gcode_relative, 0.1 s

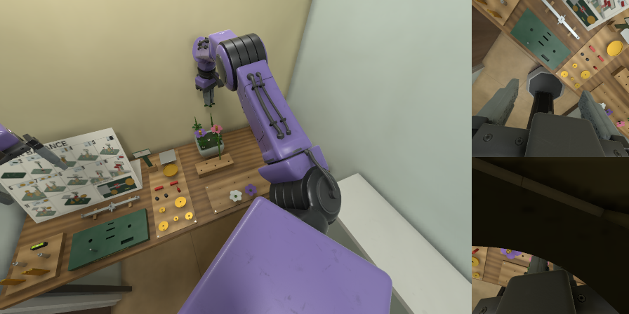R 586 -548 271, 9 0 -100, -3 -100 0, 13. L 565 38 405, 0 0 -100, 0 -100 0, 94. Base. Head -55 52. Camera 93 -61 730, 35 -50 -79, -82 -58 0

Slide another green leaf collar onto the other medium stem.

T1 G91 G1 X-0.6 Y0.5 Z-11.3 A0.0 B0.0 C0.0 S7.7
